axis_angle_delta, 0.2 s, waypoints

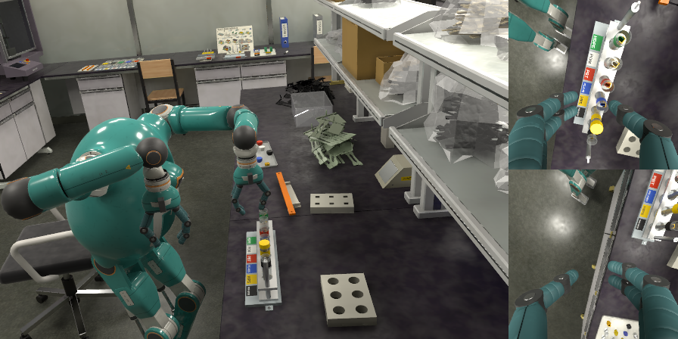R 361 -402 1098, 0 0 -100, 85 53 0, 42, tips 0 -30 146, 12 29 146, -12 29 147. L 473 -79 1015, 0 1 -100, 89 46 0, 44, tips 0 31 146, 12 -30 147, -12 -30 146. Base. Camera 884 -1229 1702, -29 86 -42, 96 28 -8

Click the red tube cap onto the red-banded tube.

right position: -0.2 0.4 0.2; rotation: -0.87 -0.50 0.00 0.3; gripper: 4.2; thumb: 0.0 0.1 0.0; index: 0.0 0.0 0.0; middle: 0.0 0.0 0.0
left position: -0.1 0.4 0.1; rotation: -0.89 -0.46 0.04 0.2; gripper: 4.4; thumb: 0.0 0.0 0.0; index: 0.0 0.0 0.0; middle: 0.0 0.0 0.0
base: -0.7 2.0 0.0
